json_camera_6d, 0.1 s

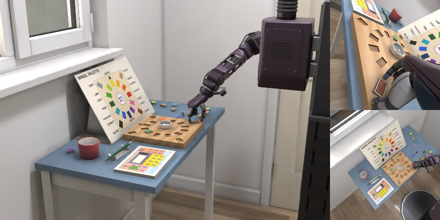R 133 45 1725, 0 95 31, -93 12 -35, 26, tips 12 13 104, 13 66 105, 5 36 57, -9 34 50, -19 34 44. Base. Camera 623, -1 -95 -31
{"arm": {"position": [0.133, 0.045, 1.725], "rotation": [0.371, 0.286, -0.883, -0.929, 0.119, -0.352], "gripper": 0.026, "thumb": [0.012, 0.013, 0.104], "index": [0.013, 0.066, 0.105], "middle": [0.005, 0.036, 0.057], "ring": [-0.009, 0.034, 0.050], "little": [-0.019, 0.034, 0.044]}, "base": [0.000, 0.000, 0.000]}

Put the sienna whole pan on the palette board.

{"arm": {"position": [0.133, 0.045, 1.725], "rotation": [0.371, 0.286, -0.883, -0.929, 0.119, -0.352], "gripper": 0.030, "thumb": [0.013, 0.010, 0.104], "index": [0.013, 0.069, 0.105], "middle": [0.005, 0.036, 0.062], "ring": [-0.009, 0.034, 0.051], "little": [-0.018, 0.033, 0.049]}, "base": [0.000, 0.000, 0.000]}
